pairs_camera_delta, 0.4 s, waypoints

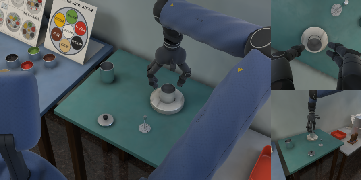R 124 -31 1489, -2 70 71, -100 -4 1, 72, tips 0 -48 176, 15 47 177, -15 47 178. Base. Camera 1150, 1 -70 -71

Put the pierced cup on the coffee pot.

position x=+7 y=-5 z=-4 rotation rx=-0.1 ry=+0.0 rz=+0.0 grip=+6 thumb thumb_x=+0 thumb_y=-3 thumb_z=+1 index index_x=+0 index_y=+2 index_z=+0 middle middle_x=+0 middle_y=+3 middle_z=+0 | base forward=+0 left=+0 turn_left=+0.0
